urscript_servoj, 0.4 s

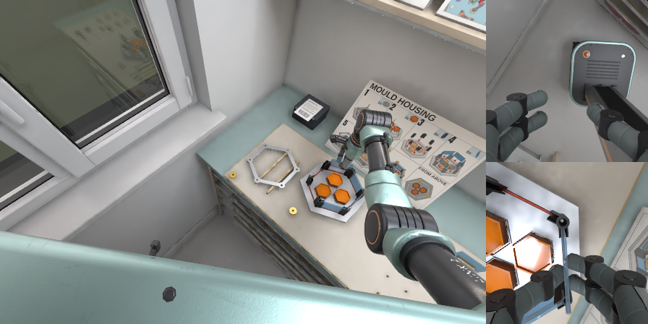R joints 34 5 53 3 -83 8, 605 -283 101, 7 -1 -100, 98 -19 7, 0, tips 0 -9 144, 12 7 146, -12 7 146. L joints -55 1 136 1 -81 91, 131 240 107, 0 0 -100, 0 -100 0, 38, tips 0 28 146, 12 -27 147, -12 -27 147. Torso joints 930. Base. Camera 119 10 826, 51 8 -86, 15 -99 0
servoj([0.5976, 0.0791, 0.9180, 0.0583, -1.4476, 0.1394]) # right
rq_move(255) # right
set_thumb([0.000, -0.009, 0.144]) # right
set_index([0.012, 0.007, 0.146]) # right
set_middle([-0.012, 0.007, 0.146]) # right
servoj([-0.9643, 0.0208, 2.3713, 0.0101, -1.4063, 1.5869]) # left
rq_move(177) # left
set_thumb([0.000, 0.028, 0.146]) # left
set_index([0.012, -0.027, 0.147]) # left
set_middle([-0.012, -0.027, 0.147]) # left
set_torso([0.930])
set_base([0.000, 0.000, 0.0000])

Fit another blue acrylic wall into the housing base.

servoj([0.6070, 0.0776, 0.8693, 0.0569, -1.4071, 0.1373]) # right
set_thumb([0.000, 0.004, 0.138]) # right
set_index([0.012, -0.004, 0.141]) # right
set_middle([-0.012, -0.003, 0.141]) # right
set_base([0.000, 0.000, -0.0002])
